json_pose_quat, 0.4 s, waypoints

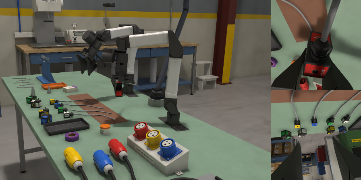R 379 -182 1031, 59 25 -77, -37 93 1, 64. L 294 157 995, 11 11 -99, -94 33 -7, 36. Camera 777 1504 1381, -38 -89 -25, -92 38 2
{"right": {"position": [0.379, -0.182, 1.031], "rotation": [0.335, -0.174, 0.923, 0.071], "gripper": 0.064}, "left": {"position": [0.294, 0.157, 0.995], "rotation": [0.075, -0.579, 0.812, 0.013], "gripper": 0.036}}

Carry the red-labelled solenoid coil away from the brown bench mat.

{"left": {"position": [0.365, 0.231, 1.023], "rotation": [0.054, -0.557, 0.828, 0.021], "gripper": 0.025}}
